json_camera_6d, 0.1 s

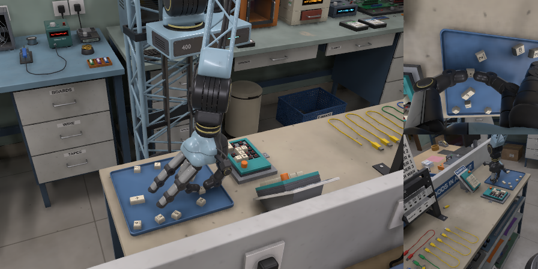R -1 143 1008, -9 86 51, -89 16 -42, 10, tips 0 -18 158, 30 124 157, 0 15 160, -30 124 157. Camera 686, 1 -84 -55
{"arm": {"position": [-0.001, 0.143, 1.008], "rotation": [0.443, 0.492, -0.749, -0.892, 0.162, -0.422], "gripper": 0.010, "thumb": [0.000, -0.018, 0.158], "index": [0.030, 0.124, 0.157], "middle": [0.000, 0.015, 0.160], "ring": [-0.030, 0.124, 0.157]}}

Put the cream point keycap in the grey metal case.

{"arm": {"position": [-0.001, 0.143, 1.008], "rotation": [0.443, 0.493, -0.749, -0.892, 0.163, -0.421], "gripper": 0.007, "thumb": [0.000, -0.018, 0.157], "index": [0.030, 0.120, 0.160], "middle": [0.000, 0.012, 0.159], "ring": [-0.030, 0.119, 0.162]}}
